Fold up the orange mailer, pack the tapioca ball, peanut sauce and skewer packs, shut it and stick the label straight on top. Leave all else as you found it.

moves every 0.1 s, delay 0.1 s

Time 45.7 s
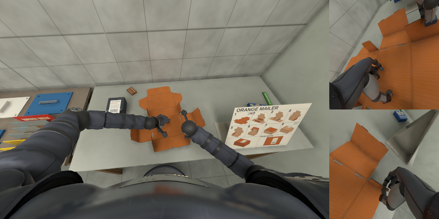C558 R536682308473596494594528520000t518535606i519553608m506543574r490540566l478539559e584630252 L497693331499600500432499427043t515493619i515414620m506456574r490460566l479461560e414602298 E500558

R496492521t501509495i502491494m500500497r500500497l501500497
R496494523t501509496i502491495m500500497r500500497 Li502496501
R495496524m500500497r500500497l501500498
R495499525m500500497r500500497l500500498 Li502496501
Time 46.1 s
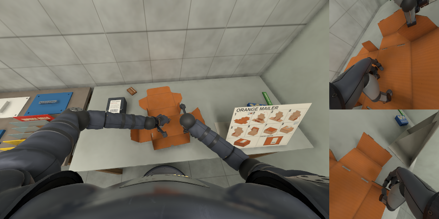C558 R534679317473596494594527520000t517535606i519552607m506544570r490540562l479539556e580629259 L497693331499600500432500427043t515492619i515413620m506456574r490460566l479461560e414602299 E500558

R494502526m500500497r500500497l500500498e492497518
R495505525 Lt502500500
R495508524t502510494m500500497r500501497l500501498
R495510522
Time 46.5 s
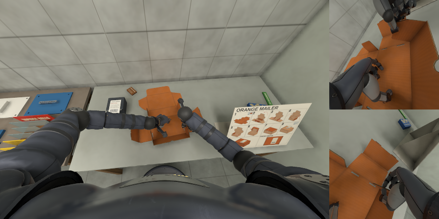C558 R532681326473596494594527520000t517535607i519551607m507544567r490540559l479540554e576628266 L497693331500600500432500427043t515492619i515413620m506456574r490460566l479461560e414602298 E500558

R496512519m500500497l500501498 Li501498501
R497512516
R498511513i501493497m500501498r500501499l500501498
R499508508 Lt502501501
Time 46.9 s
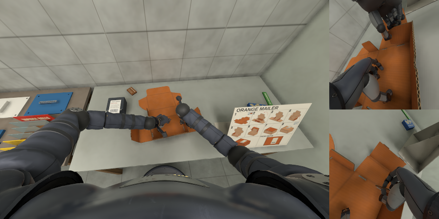C558 R531685332473596494594527520000t518535607i519551607m507544564r490541557l478541552e573628269 L497693331500600500432500427043t515493619i515413620m506456574r490460566l479461560e414602298 E500558

R499505504
Rr499501499 Lt502501500
hold
R500501502
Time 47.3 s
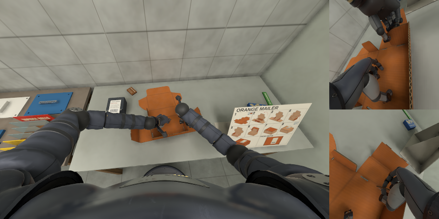C558 R531685333473596494594527520000t518535607i519551607m507545563r490542556l478542551e572628270 L497693331500600500431500427043t515493619i515413620m506456574r490460566l479461560e414602298 E500558

Lt502500500
Li500498500
hold
Rt501509495i501494498r500501500
R500502502t500504498i500498499 Lt503499501
R500503502t500499500i500501500r500499500 Li501498501
Rt500498500i500502500r500499500
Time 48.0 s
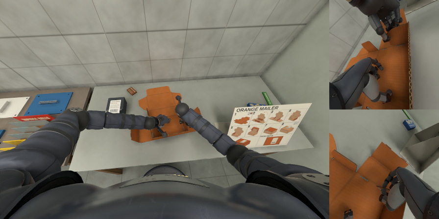C558 R531685333473596495594528520000t517534607i519551607m507545563r490542556l478542551e572628270 L497693331500600500431500427043t515492619i515412620m506456574r490460566l479461560e414602298 E500558

Rt501497500i500503500 Lt503499500i501499501
Rt500496500i499505500
Rt500490499i498513500m500499505r500499502l501498502
Rt499487500i498515501m500499507r500499507l501498505
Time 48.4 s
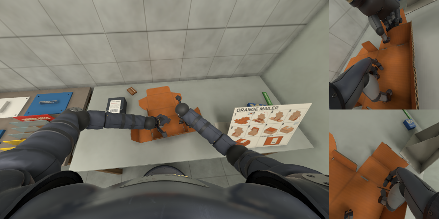C558 R531685333473596495594528520008t517529607i518558607m507544564r490541556l478541551e572628270 L497693331500600500431500427043t515492619i515412620m506456574r490460566l479461560e414602298 E500558

Rt499492501m500499507r500499505l500499504 Li501500501
Rt499500500m500500506l500499503
Rt501504499r500500502l500501503
Rt501503499m500500503r500500502l500500503 Lt502499500
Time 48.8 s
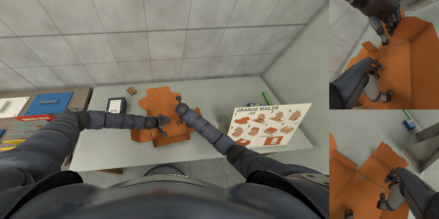C558 R531685333473596494594528520019t517523607i517569608m507544573r490540562l478539556e572628269 L497693331500600500431500427043t515492619i515413620m506456574r490460566l479461560e414602298 E500558

R501501503r500500502
R499502513r500500502l500500502
R497502526r500500502l501500501
R496501536500499500500r500500502l501500501
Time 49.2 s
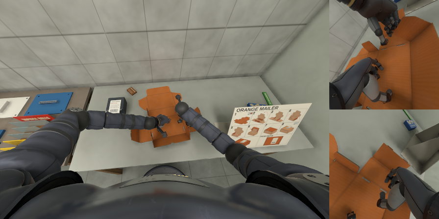C558 R530686338473596494594528520017t517524606i517569608m507543574r490540564l478540559e569627273 L497693331500600500431500427043t515492619i515413620m506456574r490460566l479461560e414602298 E500558

R494500540 Li500501501
R493500540500498500500r500500501 Lt501499500
R492500539500496500500l500499501
R492501538500496500500
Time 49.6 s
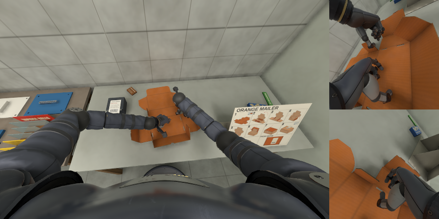C558 R527685355473596493593528523017t517524606i517569608m507543574r490540566l479539559e560621285 L497693331500600500431500427043t514493619i515413620m506456574r490460566l479461560e414602298 E500558

R492501538500496500500 Lt502498500
R492501535501496500500
R493501530501497500500t500502500i500497500e478475524
R496501519t500505500i500495500e486481517
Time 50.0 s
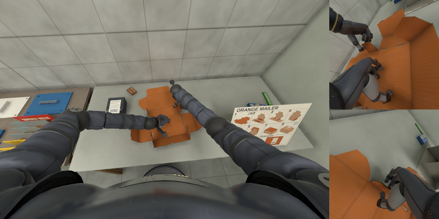C558 R524686369474596492592528528017t517524606i517569608m507543574r490540566l478539560e549611297 L497694331500600500431500427043t514493619i515413620m506456574r490460566l479461560e414602298 E500558

R499501509e495492507 Li501501501
R500502502i501495500 Lt502497500
Rt500502500i501495500
R500502501t500502500i501495500
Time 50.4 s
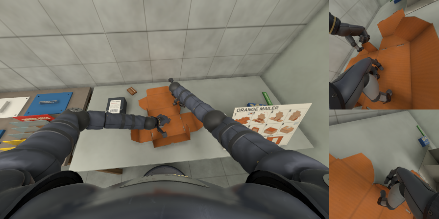C558 R523685371474596492592527529009t517529606i518562608m507543574r490540566l478539560e548608299 L497693331500600500431500427043t514493619i515413620m506456574r490460566l479461560e414602298 E500558

Rt500502500i500495500
Rt500503500i500495500 Li502501501
Rt500504500i500495500
Rt500504500i501495500
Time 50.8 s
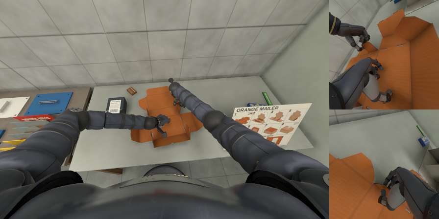C558 R523685371474596493592527529002t517533607i518556608m507543574r490540566l478539560e548609299 L497693331500600500431500427043t515492619i515413620m506456574r490460566l479461560e414602298 E500558

Rt500504500i501495500 Li501502501
R501499499t500503500
R502496496t500501500i500499500
R503493492t500501498i500496497l501500499
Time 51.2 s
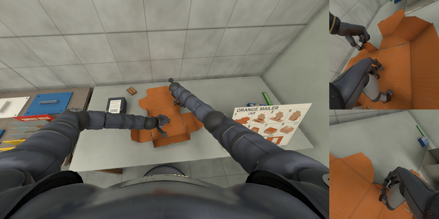C558 R523684370474596493592527529000t518535607i519554609m507543574r490540566l478539560e550610297 L497693331500600500431500427043t515492619i515413620m506456574r490460566l479461560e414602298 E500558

R504492488t500505496i501493495m500500497r500500497l501500497 Lt501497500
R505493485t501508495i502491494
R504494484500499500500m500500497r500500497
R504496482504499501500t501510495i502491496m500500497r500500497l501501497 Li501502501
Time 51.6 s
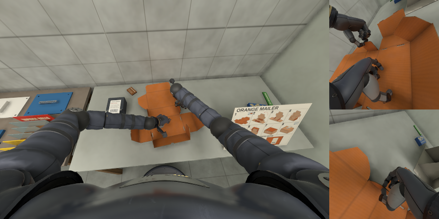C558 R525680363474596493592527529000t518535607i519552607m507544571r490540563l479539557e558615292 L497693331500600500431500427043t515493619i515413620m506456574r490460566l479461560e414602298 E500558

R505497480508500502500m500500497
R505500477510500503500t500510494i502492496m500500497r500500497
R505503477511500503500m500500497r500500497l500500498 Lt500497500
R504507478511499503500
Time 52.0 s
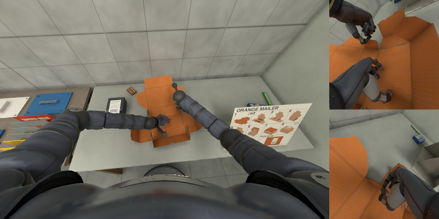C558 R527679355471595508591525533000t519535607i519551607m507544567r490540560l479540554e569622280 L497693331500600500431500427043t515493619i515413620m506456574r490460566l479461560e414602298 E500558

R504509479511499503500m500500497r500501497l500500498
R504512480510500503500
R503514482509500503500i501493497m500500497l500501498
R502514485508499503500 Lt500497499
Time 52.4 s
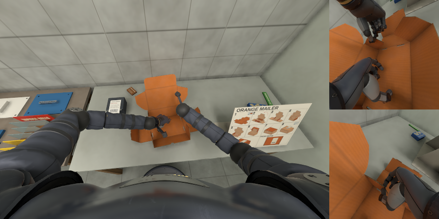C558 R529682347468592523590522537000t518535607i520551606m507544564r490541557l479540552e577627269 L497693331500600500432500427043t515492619i515413620m506456574r490460566l479461560e414602298 E500558

R502514489507499502500i501494498m500501498r499501499l500501499e512503483 L498512498i501502500
R500511494505499501500 L498502498501500499500t499498499
R499507498 L497488497503500498500
Rt499512493r500502499l500501500 L498470498506500497500t499500500
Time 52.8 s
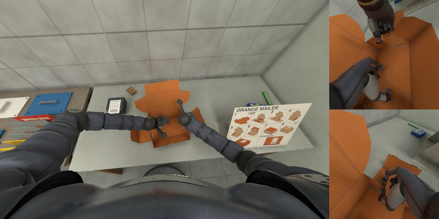C558 R529685343466589531590521539000t519534607i523551606m507545562r490542556l478541551e580628263 L496691330501600502432503427040t514490618i516415620m506456574r490460566l479461560e410603295 E500558

L497457497507499497500t501502501i500499500e477488496
L494454493508499496500t501503501i499499500e474487494
L489456488508500495500
L482462481508500495500
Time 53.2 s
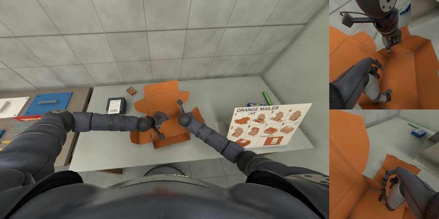C558 R529685343466589531590521539000t519534607i523551606m507545562r490543556l478542551e580628263 L494672327507599514433516428043t514493619i515414620m506456574r490460566l479461560e399598292 E500558

L476470473509499496500
L479486470509499495500
L486502472510500495500e481512466
Rt501512493i498494499 L498515481509500496500e495518474
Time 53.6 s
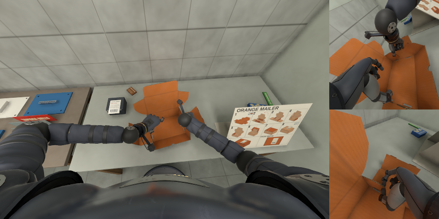C558 R529685343466589531590521539000t518535606i523551606m507545562r490543556l478542551e580628263 L486664316514595528435531431043t515493619i515414620m506456574r490460566l479461560e387600278 E500558

L508522491506500497500e508522484
L509518497503500498500e509516492
L504508499e504506497
Le501501500
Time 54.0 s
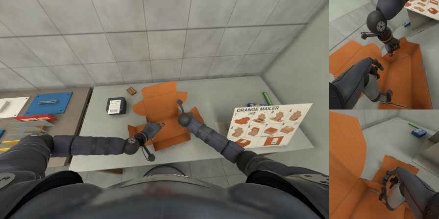C558 R529685343466589530590521539000t518537606i522551608m507545562r490543556l478542551e580628263 L488671313517592534436537433043t515493619i515414620m506456574r490460566l479461560e389606273 E500558

hold
Rt501509494i498493496
hold
Li500499500
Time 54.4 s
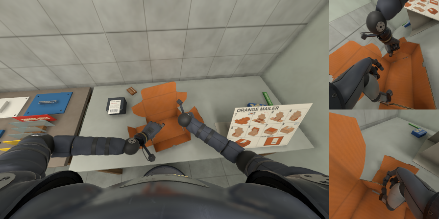C558 R529685343466589530590521539000t517537605i519552608m507545562r490543556l478542551e580628263 L488671313517592534436537433043t515493619i515414620m506456574r490460566l479461560e389606274 E500558

Lt513494502i500491500m500500505r500500501
Lt541474498i503477497m499492528r500501513l500499503
Lt555452485i506458488m497452550r496478546l497495526
Lt545434468i508458482m498407533r493427549l488462544
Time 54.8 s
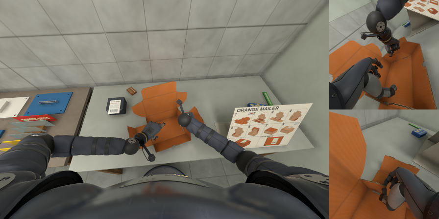C558 R529685343466589530590521539000t517537605i519552608m507545562r490543556l478542551e580628263 L488671313517592534436537433038t553472618i517390618m505447605r490460584l477462566e389606274 E500558

Lt511431459i509469481m499405503r492397515l484425528
Lt485446466i506485488m500439481r496422491l485426503
Lt485471481m501480487r500472488l488456486
Lt492489492i501505504m501497497r501495496l497487491
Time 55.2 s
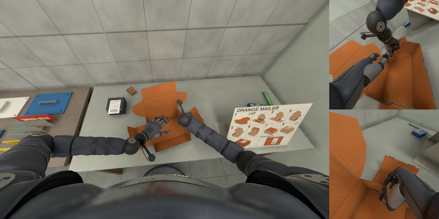C558 R529685343466589530590521539000t517537605i519552608m507545562r490543556l478542551e580628263 L488671313517592534436537433030t563400575i526358599m504353608r483363605l462384592e389606274 E500558

Lt499499500i499527514m500517509r501507504l499500500
Rt502509496 Lt501504504i497548511m500541511r502526509l502515507
Lt500504506i497549499m500553503r503547505l505534507
Lt503505504i498532494m500542495r503545498l506541499
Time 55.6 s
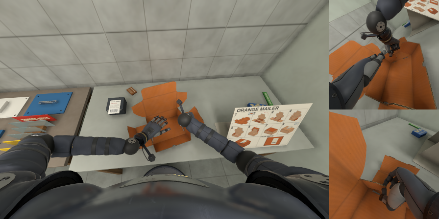C558 R529685343466589530590521539000t517537605i519552608m507545562r490543556l478542551e580628263 L488671313517592534436537433000t562401578i523405611m505393619r485391615l464399598e389606274 E500558

Lr502531491l504532493
Lt502502501i500505498m500508496l502516493
Lm500504498
L500501499
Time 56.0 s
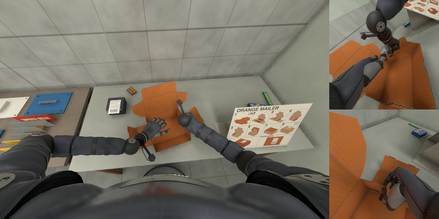C558 R529685343466589530590521539000t517537605i519552608m507545562r490543556l478542551e580628263 L488671313517592534436537433000t564404580i523419605m504415612r487422606l468431591e389606274 E500558

R500505498499498501500 L501510494502497498500
R499507495498496500500 L501521488504495497500
R498508494498495500500 L502527485505494497500e511522478
R498508494499495500500 L502528485505493496500e513521480
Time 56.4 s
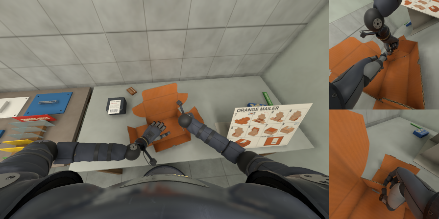C558 R528686342464589528588521543000t517536605i519552608m507545562r490543556l478542551e581628262 L489678309518590539442542431000t564404580i523419605m504416611r487422606l468431591e392613267 E500558

R498508495499495500500 L502525489504495497500
R498508495498496500500 L501521495
R499506497498497500500 L500519499
L499518502
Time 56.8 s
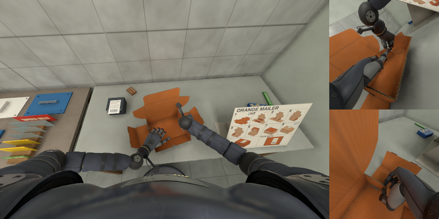C558 R528688340463590525585522548000t518536605i519552608m507545562r490543556l478542551e582627261 L489688306519588544446546430000t564404580i523419605m505416611r487422606l468431591e396618262 E500558

L497513507
L496507513
L495504516
Ri502492495 L494504516
